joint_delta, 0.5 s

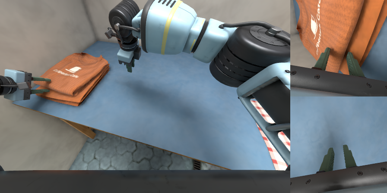R joints 132 -3 -89 61 -95 85 -9, 621 68 928, 27 6 -96, 93 -29 24, 24. L joints 132 90 -104 110 76 -41 -80, 555 483 871, 70 -11 -70, -66 24 -71, 43. Torso joints 314. Base. Head 0 52. Camera 218 0 1207, 62 0 -78, 0 -100 0

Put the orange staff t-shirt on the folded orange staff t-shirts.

R500499500498500500499500 L491481496486491512512500 B500500500 E499499
